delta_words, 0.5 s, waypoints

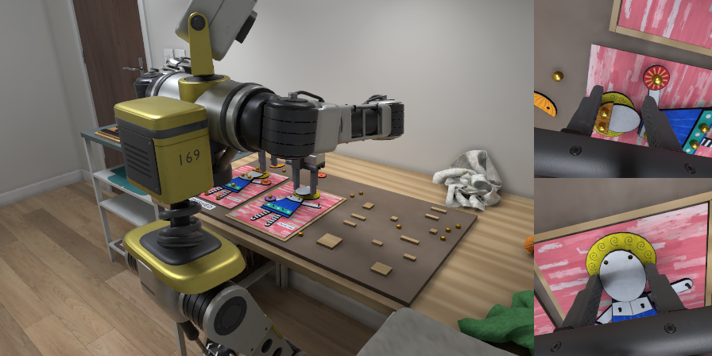R 98 511 1091, 0 100 0, 75 0 -66, 51. L -10 485 1228, 0 100 0, -66 0 -75, 46. Base. Camera 555, -1 40 92, 100 3 0

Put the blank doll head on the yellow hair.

R down 7 close 5 B500500500
